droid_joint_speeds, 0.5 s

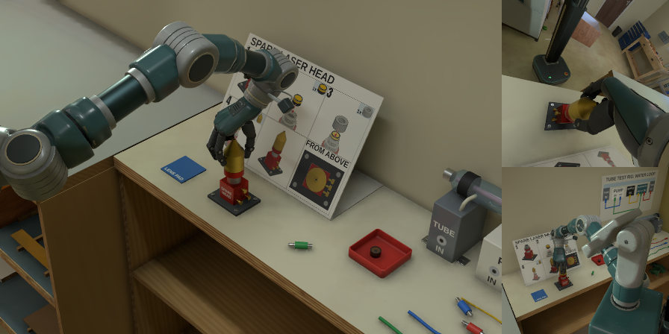R joints -65 146 -2 53 5 90 26, 513 -404 127, 1 1 -100, -56 83 0, 42, tips 14 17 125, 24 74 126, 6 74 126, -10 40 66, -21 39 59. Torso joints 729. Base. Camera -966 -790 1222, 78 18 -59, 24 -97 1

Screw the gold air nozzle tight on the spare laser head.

[0.54, -0.45, -0.02, 0.71, 0.19, -1.07, 1.29, 0.76, 0.008, 0.085, -0.029, -0.004, -0.050, -0.013, -0.001, -0.047, -0.015, 0.000, 0.000, -0.011, 0.003, 0.002, -0.008, 0.001, 0.000, 0.000, 0.000]
